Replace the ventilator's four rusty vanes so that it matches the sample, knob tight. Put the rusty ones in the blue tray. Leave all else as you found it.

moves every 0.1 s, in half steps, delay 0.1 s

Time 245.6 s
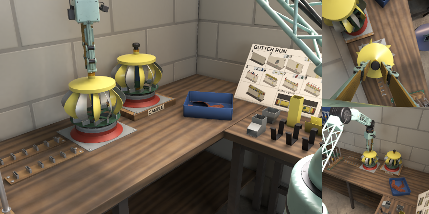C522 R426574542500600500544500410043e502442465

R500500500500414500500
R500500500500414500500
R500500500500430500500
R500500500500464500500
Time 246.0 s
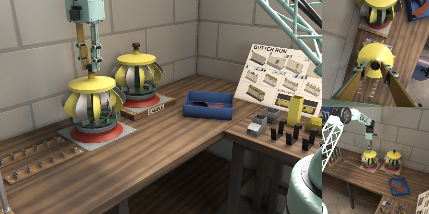C522 R426574542500600500588500452043e502442466

hold
hold
R500500500500500500480
R500500500500500500500
hold
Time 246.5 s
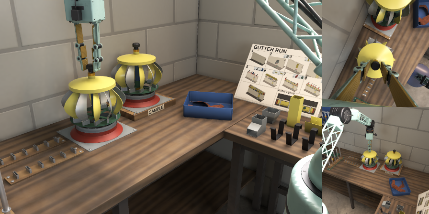C522 R426574542500600500592500461042e502442466

hold
hold
hold
R500500500500516500500
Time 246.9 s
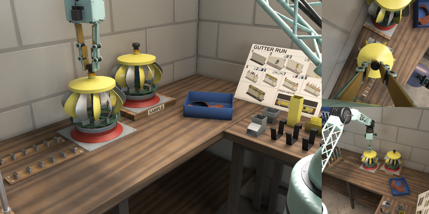C522 R426574542500600500592500461033e502442466

R500500500500548500500
R500500500500574500500
R498500501500584500500
R498500501500586500500
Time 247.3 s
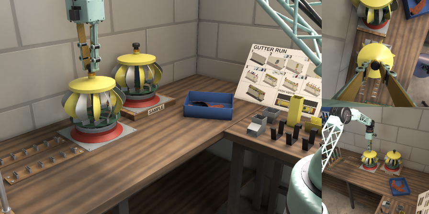C522 R426574542500600500576500435033e502442465

R500500500500586500500
R500500500500586500500
R500500500500584500500
R500500500500584500500
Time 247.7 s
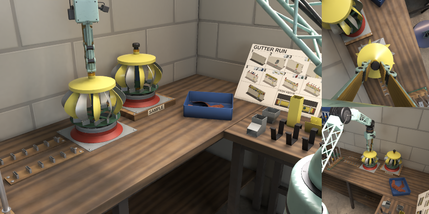C522 R426574542500600500523500403033e502442465

R500500500500586500500
R500500500500586500500
R500500500500586500500
R500500500500584500500
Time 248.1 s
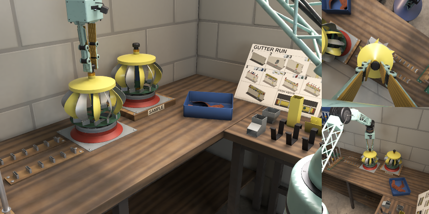C522 R426574542500600500462500407033e502442465

R500500500500584500500
R500500500500584500500
R500500500500586500500
R500500500500586500500
